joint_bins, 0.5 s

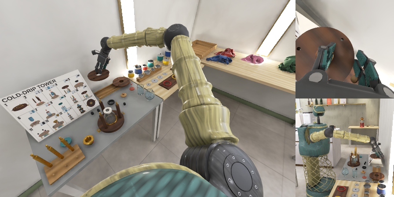R joints 114 39 52 71 -56 -47 -18, 1006 -301 212, 40 29 -87, 60 -80 0, 61. Torso joints 576. Camera 114 -54 670, 56 -47 -68, -64 -77 0

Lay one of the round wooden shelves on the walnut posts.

155 140 119 166 118 128 153 112 128
